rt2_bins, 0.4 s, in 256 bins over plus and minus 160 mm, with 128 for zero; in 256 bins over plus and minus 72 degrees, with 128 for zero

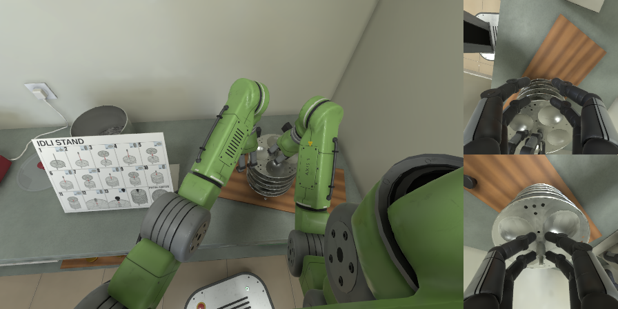R 442 -313 214, 29 7 -96, -24 97 0, 12, tips 18 -14 146, 18 14 147, -18 14 147, -18 -14 147. L 456 -178 227, 0 3 -100, 100 1 0, 33, tips 18 25 147, 18 -25 147, -18 -25 147, -18 24 146. Base. Camera 101 -26 812, 54 -18 -82, -32 -95 0

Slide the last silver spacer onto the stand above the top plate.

0 128 128 128 128 128 128 225 128 126 128 128 131 128 128 131 128 128 126 127 128 128 128 128 128 128 188 128 128 128 128 128 128 128 128 128 128 128 128 128 128 128
